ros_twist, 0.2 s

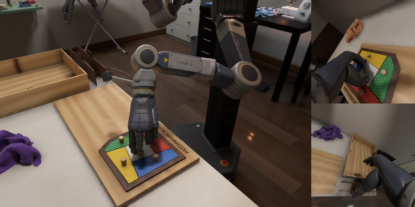R 582 62 289, 0 0 -100, 100 0 0, 96, tips 15 -12 123, 21 106 124, 4 106 125, -13 107 122, -28 104 102. L 493 514 47, -1 0 -100, -32 -95 0, 35, tips 15 -22 124, 23 -72 126, 6 -72 126, -10 -40 66, -21 -39 60. Camera 579 989 506, -23 -80 -56, -96 28 -1

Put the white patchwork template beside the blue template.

right_twist: {linear: {x: 0.000, y: 0.000, z: 0.000}, angular: {x: 0.00, y: 0.00, z: 0.00}}
right_gripper: {position: 0.096}
right_thumb: {thumb_x: 0.000, thumb_y: 0.000, thumb_z: 0.000}
right_index: {index_x: 0.000, index_y: 0.000, index_z: 0.000}
right_middle: {middle_x: 0.000, middle_y: 0.000, middle_z: 0.000}
right_ring: {ring_x: 0.000, ring_y: 0.000, ring_z: 0.000}
right_little: {little_x: 0.000, little_y: 0.000, little_z: 0.000}
left_twist: {linear: {x: -0.024, y: 0.012, z: 0.178}, angular: {x: -0.01, y: -0.01, z: -0.12}}
left_gripper: {position: 0.036}
left_thumb: {thumb_x: 0.000, thumb_y: 0.000, thumb_z: 0.000}
left_index: {index_x: 0.000, index_y: 0.000, index_z: 0.000}
left_middle: {middle_x: 0.000, middle_y: 0.000, middle_z: 0.000}
left_ring: {ring_x: 0.000, ring_y: 0.000, ring_z: 0.000}
left_little: {little_x: 0.000, little_y: 0.000, little_z: 0.000}
